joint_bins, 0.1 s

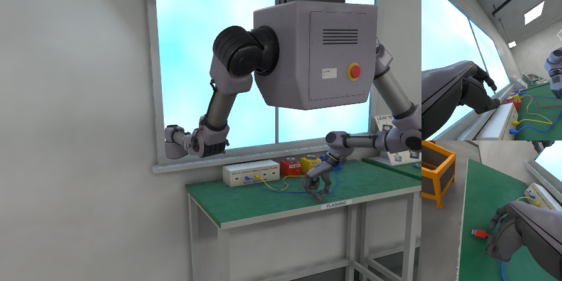R joints -27 31 113 58 -62 -45, 275 -305 13, -12 6 -99, 64 77 -3, 5, tips 16 32 108, 22 61 110, 5 44 74, -11 40 66, -27 38 59. L joints 34 -5 57 88 -87 -75, 548 -42 201, -13 -82 -55, -20 57 -80, 9, tips 15 -29 125, 22 -63 125, 5 -43 74, -11 -40 66, -27 -37 59. Torso joints 512. Base. Camera -751 758 555, 85 -48 -21, -50 -87 -4

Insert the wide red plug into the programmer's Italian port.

128 126 126 128 128 126 15 128 128 128 128 128 128 128 128 128 128 128 128 128 128 128 128 128 128 128 128 128 24 128 128 128 128 128 128 128 128 128 128 128 128 128 128 128 128 128 128 128
